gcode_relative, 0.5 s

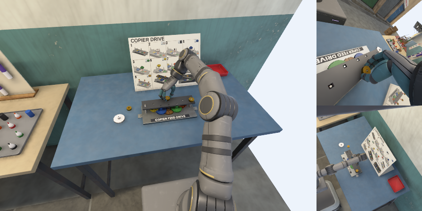R 532 13 74, 0 -1 -100, -36 93 -1, 20, tips 13 23 104, 20 55 105, 5 55 105. Base. Head -9 47. Camera 19 145 574, 68 -11 -73, -16 -99 0

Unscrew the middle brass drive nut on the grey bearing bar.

G91 G1 X-0.3 Y-0.4 Z0.8 A0.1 B0.0 C-26.0 S24.2
M100 (thumb) 0.5 -19.5 5.7
M100 (index) 1.0 9.0 1.6
M100 (middle) 0.0 9.9 2.8
